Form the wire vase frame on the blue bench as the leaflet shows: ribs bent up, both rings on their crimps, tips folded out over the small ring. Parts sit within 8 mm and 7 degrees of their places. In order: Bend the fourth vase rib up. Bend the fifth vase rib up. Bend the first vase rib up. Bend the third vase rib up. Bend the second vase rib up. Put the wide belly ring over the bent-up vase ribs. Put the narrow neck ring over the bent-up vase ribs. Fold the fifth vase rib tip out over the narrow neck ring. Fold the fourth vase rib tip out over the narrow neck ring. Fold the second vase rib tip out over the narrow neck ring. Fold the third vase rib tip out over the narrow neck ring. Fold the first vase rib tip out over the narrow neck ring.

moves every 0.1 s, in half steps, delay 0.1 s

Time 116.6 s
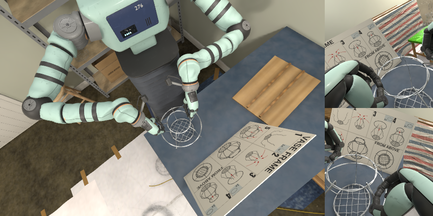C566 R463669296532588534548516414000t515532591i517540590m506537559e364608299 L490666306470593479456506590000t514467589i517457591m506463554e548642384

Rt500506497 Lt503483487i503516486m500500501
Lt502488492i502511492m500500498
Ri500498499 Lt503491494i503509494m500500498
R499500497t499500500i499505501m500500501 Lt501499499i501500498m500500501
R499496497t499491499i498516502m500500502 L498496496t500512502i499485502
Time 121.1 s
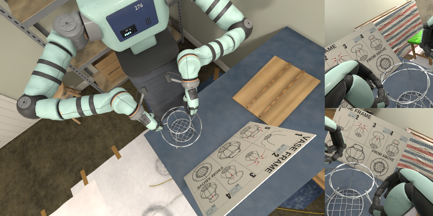C566 R463662296529593522548505413000t515532591i516542592m505536562e365604299 L491661307470593480457506590000t515469591i516457591m506463562e548639382

R493528496t500502498i500497498m500500499 L497520498t500495500
R495524497m500500498 L499514497t500499499i500502499m500500499
R498520496m500500497 L499510497t501499498i501504498m500500498
R500518496m500500497 Lm500500497
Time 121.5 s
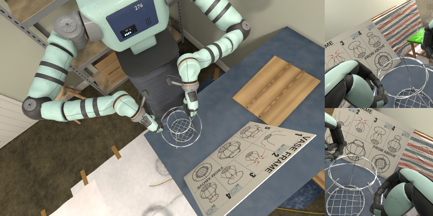C566 R462668296530593522548505413000t514533590i516542592m506536561e365608299 L490666306470593479457506590000t515466591i516456592m506463562e547642384

R501516498 Lt500498499m500500497
R503520499i500499500m500500498 Li500502499m500500497
R504520498
hold
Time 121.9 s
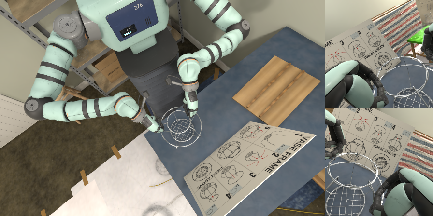C566 R462669296530593521548504412000t514532590i516541590m506537558e365610299 L490666307470593479457506590000t515467591i516458591m506463559e547642384

L500504496
hold
Rt500502500 Li500501500
R500508500t500499500i500502501 L500502496t500500499i500498500
R500506500t500492502i499512502m500500502 L500500496t500508502i499489502m500500502
R501500498t499485501i497520502m500500504 L500494496t499516500i497480501m500501503
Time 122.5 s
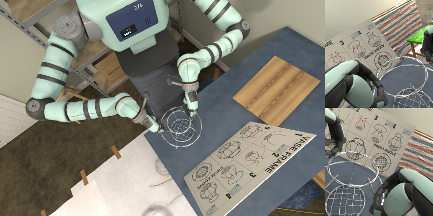C566 R462670296530593521548505412000t514532590i516542590m506537557e365611299 L490666307470593479457506590000t514467590i516458591m506463558e547642384

R501490498t499485501i497520502m500500505 L499486497t499516501i497480501m500500504
R499474497t499489500i498514500 L498472496t499511500
R498456496t500495500i499505500 L498456496t500505499
R494444499t500498499e500454496 L499444502t500502499i500499500
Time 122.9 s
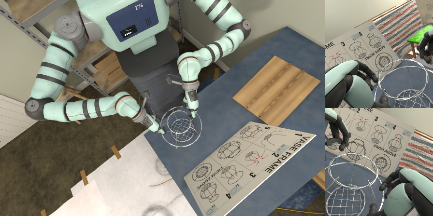C566 R463668296530593522548505413020t513517591i514562591m506536562e365609299 L491663306470593479457506590020t513483591i513437592m506463561e548641383

R486434501 L504434509
R474434506 L511434520
R458442509 L517442535
R442452513 L524452551
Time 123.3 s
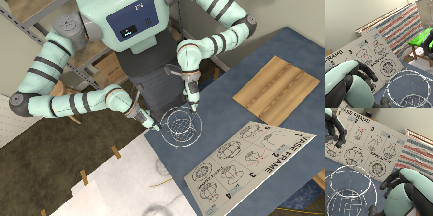C566 R460654297530593521548505412023t513515590i513564592m506537563e361598300 L492649309470593479457506590023t513485590i513436592m506463562e551634381

R427462519 L533462564
R439478514 L526476551
R472492505
R493500496 L501500498
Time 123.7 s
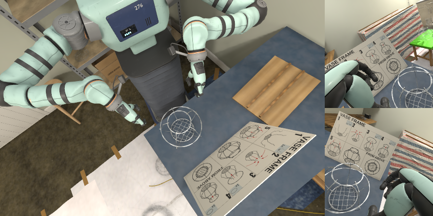C566 R447645301530593521548504412023t513515590i513564592m506537563e348590307 L498640322470593479457507590023t513485590i513436592m506463562e559627389

hold
L500502496
hold
hold
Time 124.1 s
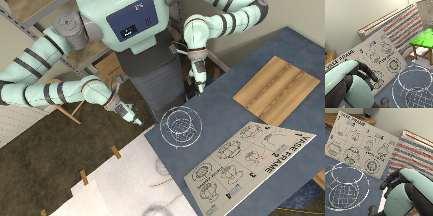C566 R446645301530593522548505413023t513515590i513564592m506537563e347590307 L498640322470593479457506590023t513485590i513436592m506463562e559627389

hold
hold
hold
hold
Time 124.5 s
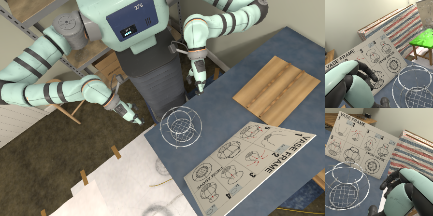C566 R446645301530593522548505413023t513515590i513564592m506537563e347590307 L498640322470593479457506590023t513485590i513436592m506463562e559627389

hold
hold
hold
hold
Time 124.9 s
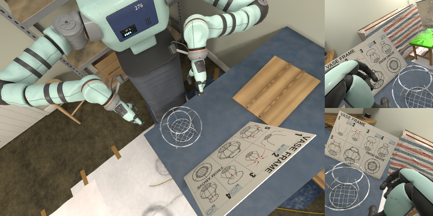C566 R446645301530593522548505413023t513515590i513564592m506537563e347590307 L498640322470593479457506590023t513485590i513436592m506463562e559627389

hold
hold
hold
hold
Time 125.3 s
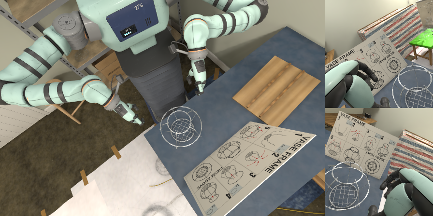C566 R446645301530593522548505413023t513515590i513564592m506537563e347590307 L498640322470593479457506590023t513485590i513436592m506463562e559627389

done
